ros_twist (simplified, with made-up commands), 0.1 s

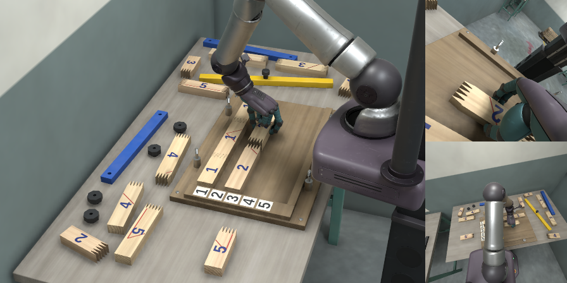R 404 -149 34, 0 0 -100, -99 -17 0, 35, tips 16 21 124, 24 71 126, 6 71 125, -10 43 56, -22 42 51. Base. Camera -267 1314 1148, 40 -70 -59, -87 -49 -2

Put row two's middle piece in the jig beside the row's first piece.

twist: {linear: {x: -0.004, y: 0.023, z: -0.004}, angular: {x: 0.00, y: 0.00, z: 0.00}}
gripper: {position: 0.020}
thumb: {thumb_x: 0.000, thumb_y: 0.000, thumb_z: 0.000}
index: {index_x: 0.000, index_y: 0.000, index_z: 0.000}
middle: {middle_x: 0.000, middle_y: 0.000, middle_z: 0.000}
ring: {ring_x: 0.000, ring_y: 0.000, ring_z: 0.000}
little: {little_x: 0.000, little_y: 0.000, little_z: 0.000}
cmd_vel: {linear: {x: 0.000, y: 0.000}, angular: {z: 0.00}}
